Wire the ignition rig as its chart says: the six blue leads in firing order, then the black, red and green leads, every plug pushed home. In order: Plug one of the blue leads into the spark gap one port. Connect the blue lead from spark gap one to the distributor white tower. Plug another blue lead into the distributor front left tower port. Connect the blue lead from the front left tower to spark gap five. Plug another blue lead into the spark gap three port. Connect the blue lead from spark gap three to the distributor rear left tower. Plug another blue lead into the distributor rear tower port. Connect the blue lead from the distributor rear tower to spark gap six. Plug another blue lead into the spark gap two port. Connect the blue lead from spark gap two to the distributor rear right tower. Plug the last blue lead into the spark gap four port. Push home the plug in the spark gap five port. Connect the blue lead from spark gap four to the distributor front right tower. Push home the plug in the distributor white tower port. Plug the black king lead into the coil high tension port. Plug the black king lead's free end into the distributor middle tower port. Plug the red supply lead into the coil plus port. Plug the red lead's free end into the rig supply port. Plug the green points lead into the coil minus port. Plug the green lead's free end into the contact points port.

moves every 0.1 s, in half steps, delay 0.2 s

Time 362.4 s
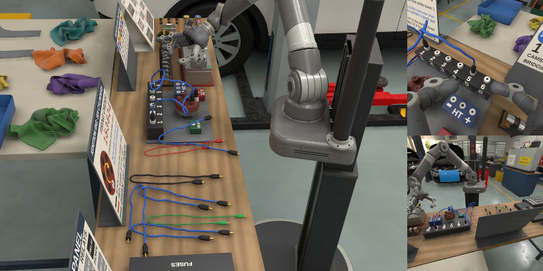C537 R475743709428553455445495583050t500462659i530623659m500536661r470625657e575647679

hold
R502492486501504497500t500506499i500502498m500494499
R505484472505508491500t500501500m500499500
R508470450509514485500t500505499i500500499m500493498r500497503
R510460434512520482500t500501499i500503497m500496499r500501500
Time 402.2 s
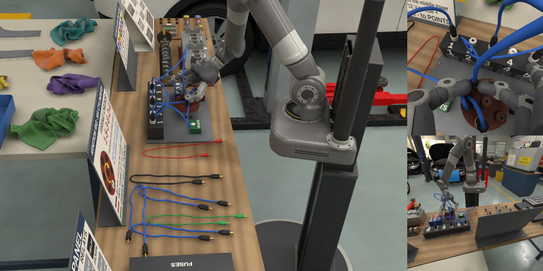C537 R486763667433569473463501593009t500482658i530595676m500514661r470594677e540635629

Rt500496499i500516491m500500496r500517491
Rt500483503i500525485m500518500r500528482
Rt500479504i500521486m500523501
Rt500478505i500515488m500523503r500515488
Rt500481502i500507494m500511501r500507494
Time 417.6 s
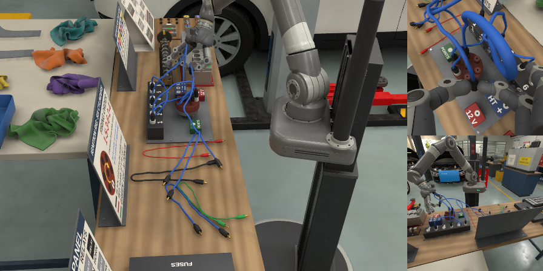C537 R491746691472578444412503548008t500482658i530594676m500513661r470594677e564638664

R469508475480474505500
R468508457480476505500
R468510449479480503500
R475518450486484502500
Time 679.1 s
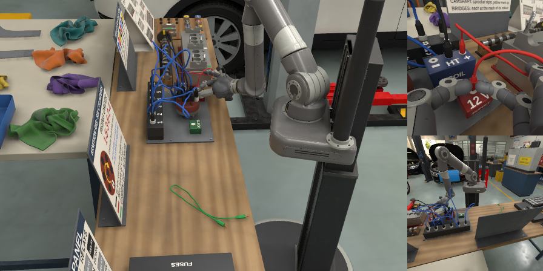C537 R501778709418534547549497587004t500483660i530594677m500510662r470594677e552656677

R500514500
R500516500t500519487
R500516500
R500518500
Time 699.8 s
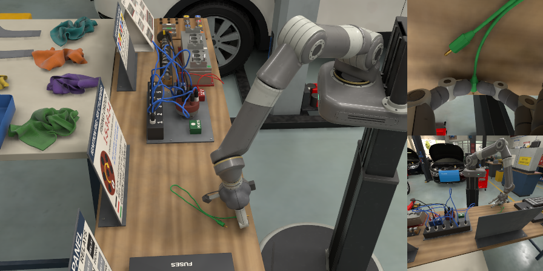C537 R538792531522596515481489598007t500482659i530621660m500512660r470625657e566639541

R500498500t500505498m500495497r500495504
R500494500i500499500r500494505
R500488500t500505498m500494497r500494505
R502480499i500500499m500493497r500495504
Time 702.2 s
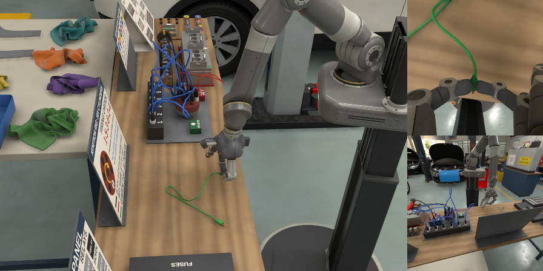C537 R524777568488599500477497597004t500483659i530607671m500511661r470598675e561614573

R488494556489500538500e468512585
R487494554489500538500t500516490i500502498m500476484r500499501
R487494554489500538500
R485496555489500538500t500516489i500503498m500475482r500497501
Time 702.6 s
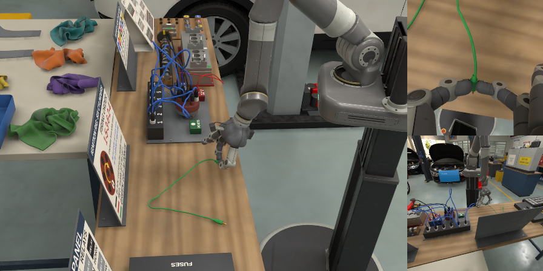C537 R520775581461592493477497597004t500483659i530607671m500511661r470599674e555613592

R488496556488504536500
R489498558490510535500t500517489i500504497m500474482r500497501
R489498558492514536500
R489500558493518534500
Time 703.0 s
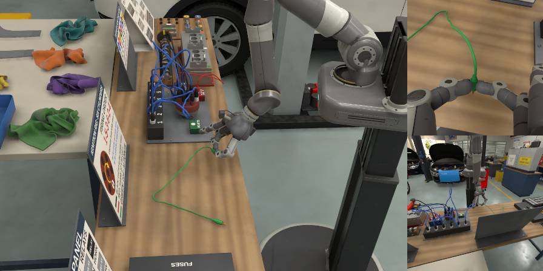C537 R517773593438577487478499598004t500483659i530605672m500511661r470596675e547622608

R489500558495522533500
R489500558498524534500e478594573
R489502558500524533500
R487502559500522533500
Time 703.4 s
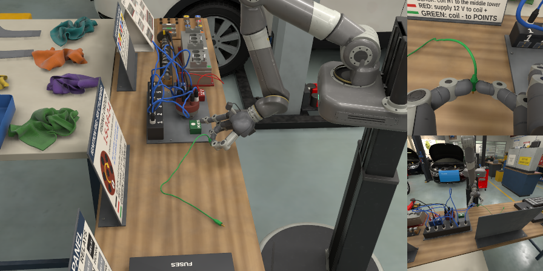C537 R514772606419559493491500600004t500483659i530602674m500511661r470595676e541637625

R486502557501522530500
R485502555501524526500
R482504552502526519500
R481504550502526514500e517546547
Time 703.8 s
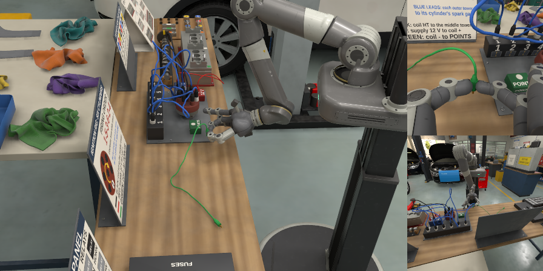C537 R511771619408539508508499600004t500483659i530602674m500511661r470595676e540656642

R480502548503524512500t500515490i500505497m500476483r500499501
R479502547502524510500t500514491m500478485r500498501
R479502547501526508500t500510494i500503498m500483489r500496502
R480504544503524507500t500508495i500502498m500486491r500497501
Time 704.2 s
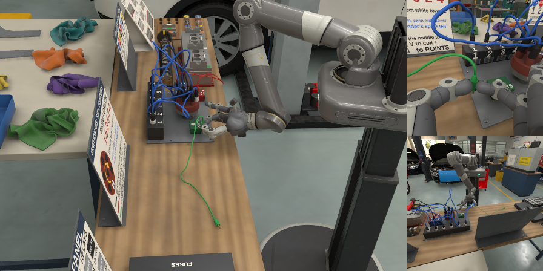C537 R507771630407528526527499596004t500483659i530602674m500511661r470595676e544666653

R481504541503520507500i500502499r500499500
R481506537502516505500r500501500
R483510532503512503500e499514498
R487512525503510501500e497512497
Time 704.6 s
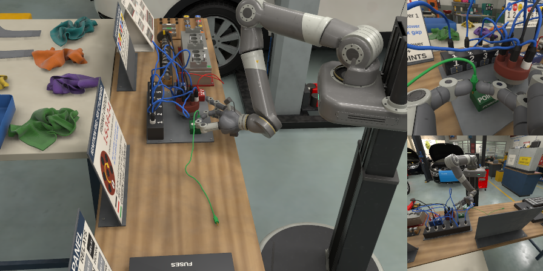C537 R502771640412522542543500590004t500483659i530602674m500511661r470592677e547672660

R488510523503508501500
R489508520503506501500
R493506514502504499500
R496504506
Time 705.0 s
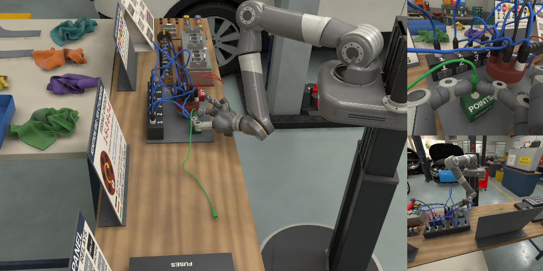C537 R499773647415519550550498586004t500483659i530605672m500511661r470594677e547674660

R499502503500502500500
hold
hold
hold
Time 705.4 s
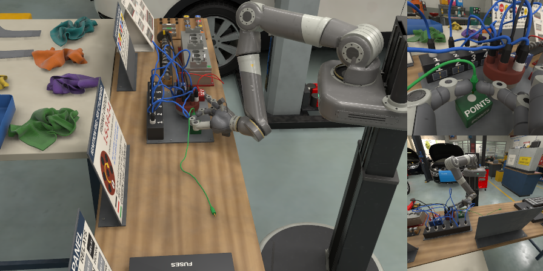C537 R498775649417519552552498585004t500483659i530605672m500511661r470594677e547675660

hold
R499502498497500497500
R498504496493500494500
R498506496
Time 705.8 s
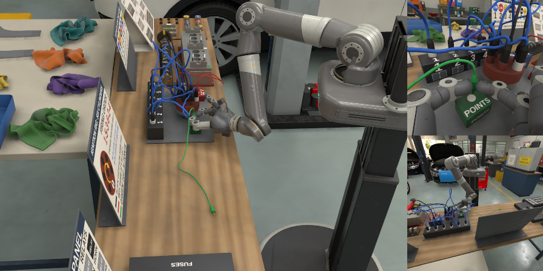C537 R498775649417519552553498585004t500483659i530605672m500511661r470594677e547675660

R499506498
R500506500
R500506500
R500508500
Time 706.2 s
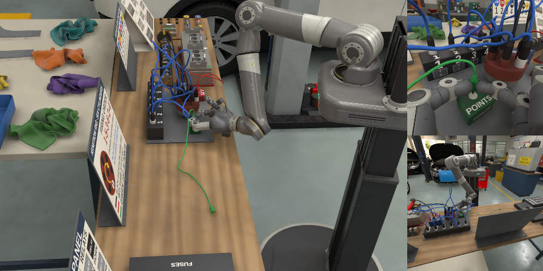C537 R498776648417522551553499585004t500483659i530605672m500511661r470594677e547673659

R500508500
R500508500
R500508500
R500506500
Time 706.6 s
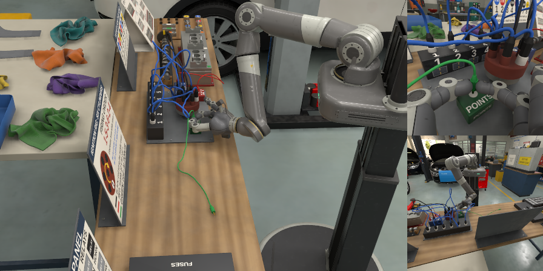C537 R498778648417522551553499585004t500483659i530605672m500511661r470594677e547675659

R500504500t500510494i500503498m500483489r500501499
Rt500511493m500481487
Rt500513492m500479485
Rt500515491m500475483
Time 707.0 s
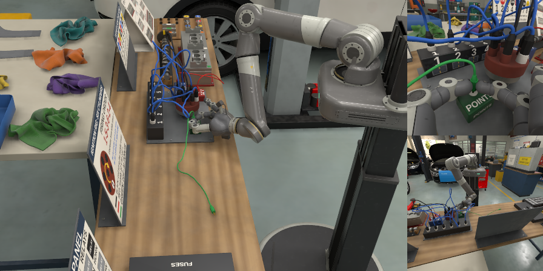C537 R498778648417522551552499585004t500483659i530605672m500511661r470594677e547676659

R500508500t500516489m500473480
R500512500
hold
Rt500516490
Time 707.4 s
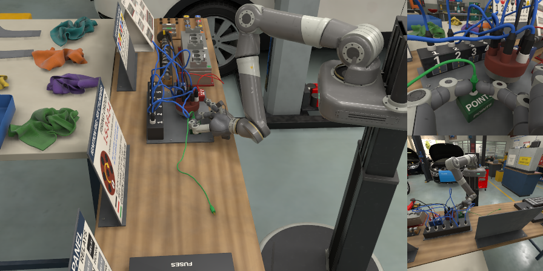C537 R498779648417522551552499585004t500483659i530606672m500511661r470594676e547676659

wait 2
Rt500509495i500501499m500485491
Rt500500499i500501500m500499500
Rt500498500m500501500
Rt500497500m500503500
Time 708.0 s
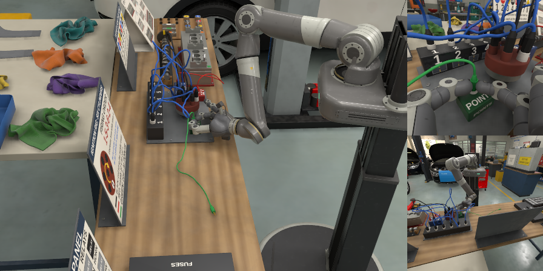C537 R498780648417522551552499585004t500483659i530605672m500511661r470594676e546677659

Rt500495500m500505500
Rt500492500i500507496m500510500r500510495
Rt500492499i500512491m500511499r500517491
R500500500t500495499i500513490m500508499r500517491
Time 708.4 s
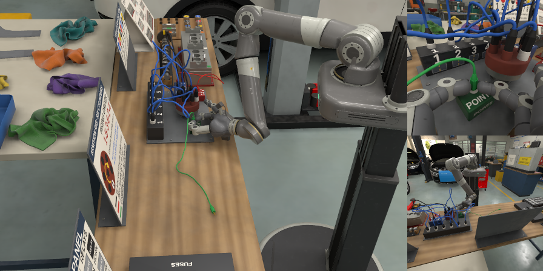C537 R498780648417523551552499585011t500480659i530606671m500514661r470595676e546677658

Ri500512491r500516490
Ri500509493r500514490
Rr500512491
hold
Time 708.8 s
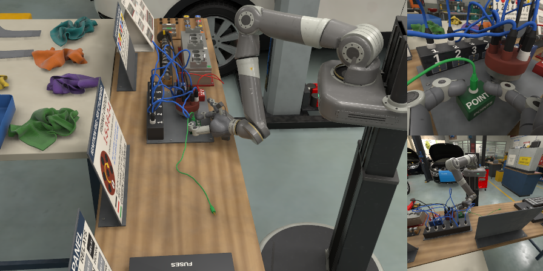C537 R498780648417523551552499585026t500474658i530620661m500523660r470614665e546677658

Ri500501499
Rr500501499
R502498499r500502498
R505498498
R512496492498500501500i500502498
R519492489
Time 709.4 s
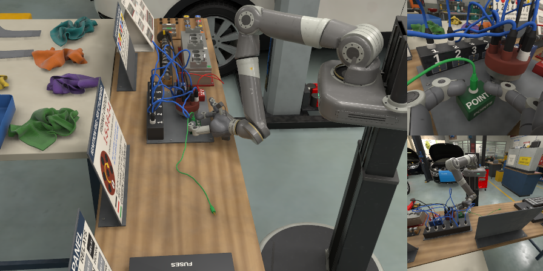C537 R498780648417523551552499585026t500474658i530623658m500524660r470623659e546677659

R531488491499494498500
R543486494496486495500
R552484499494480492500
R556484503494478487500e498438495
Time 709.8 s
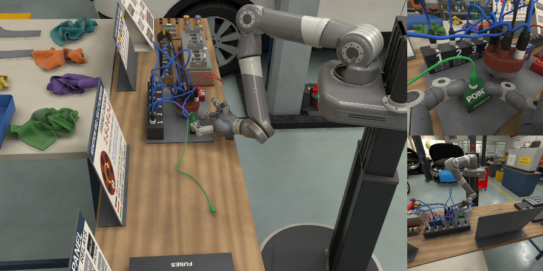C537 R502778646416524550551500586026t500474658i530623659m500524660r470623659e548677661

R550482508492480482500e491420475
R538482511489486476500e489402461
R529482511488492468500
R525482513488496464500
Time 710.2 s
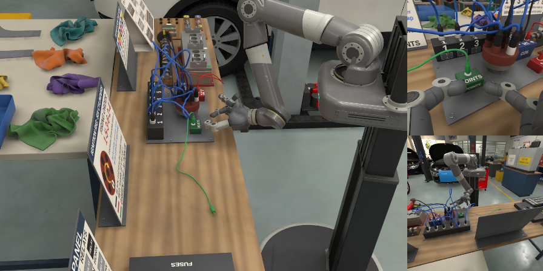C537 R513775647413534535537500593026t500474658i530623659m500524660r470623659e548664660

R521482513488498464500
R521482513487500462500i500503497
R518484512488502464500
R514488511489508466500
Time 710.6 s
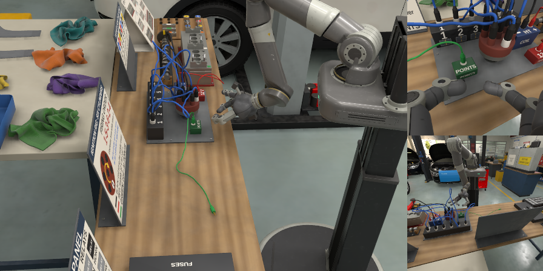C537 R519772649422557527533501594026t500474658i530623659m500524660r470623659e548639649

R511494510489516470500
R504498509488524473500
R500500509489528474500
R500502509489530476500
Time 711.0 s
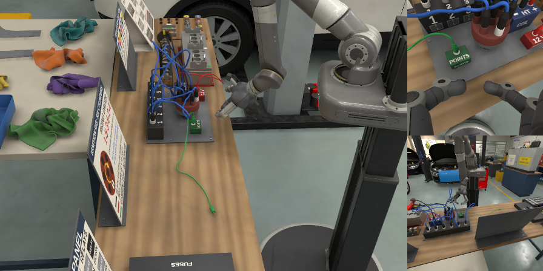C537 R524770652440576525539500592026t500474658i530622659m500524660r470623659e555619639

R500504509488530479500
R500504509487530480500
R499502512485530481500
R500502511486530482500
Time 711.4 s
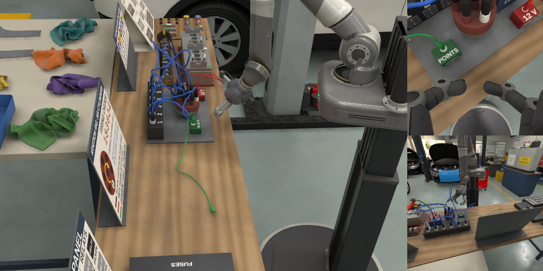C537 R525771654460587529558500581026t500474658i530622659m500524660r470623659e558612631

R500504509484530483500
R498506510483530486500
R493506510485532487500
R490508507487534490500
